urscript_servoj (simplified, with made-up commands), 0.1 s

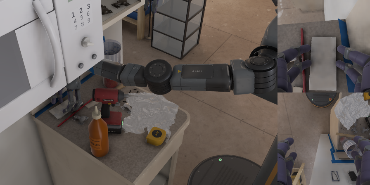R joints 130 13 -113 63 -51 98 134, 615 34 426, 0 0 -100, 0 100 0, 151, tips 22 -87 176, 22 87 176, -22 87 176, -22 -87 176. L joints 75 31 -65 26 -137 81 -11, 811 529 26, 5 45 -89, 99 -12 0, 66, tips 22 43 171, 22 -42 171, -22 -42 171, -22 43 171. Torso joints 704. Camera -92 1188 1105, 42 -60 -68, -80 -59 2
right: servoj([2.2623, 0.2348, -1.9746, 1.0986, -0.8845, 1.7057, 2.3416])
right: rq_move(0)
right: set_thumb([0.022, -0.087, 0.176])
right: set_index([0.022, 0.087, 0.176])
right: set_middle([-0.022, 0.087, 0.176])
right: set_ring([-0.022, -0.087, 0.176])
left: servoj([1.3115, 0.5432, -1.1346, 0.4600, -2.3988, 1.4062, -0.1843])
left: rq_move(144)
left: set_thumb([0.022, 0.043, 0.171])
left: set_index([0.022, -0.042, 0.171])
left: set_middle([-0.022, -0.042, 0.171])
left: set_ring([-0.022, 0.043, 0.171])
set_torso([0.704])

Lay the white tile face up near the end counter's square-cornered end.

right: servoj([2.2613, 0.2330, -1.9749, 1.0958, -0.8844, 1.7062, 2.3407])
left: servoj([1.3103, 0.5396, -1.1345, 0.4529, -2.3997, 1.4009, -0.1851])
left: rq_move(148)
left: set_thumb([0.022, 0.040, 0.168])
left: set_index([0.022, -0.040, 0.167])
left: set_middle([-0.022, -0.043, 0.172])
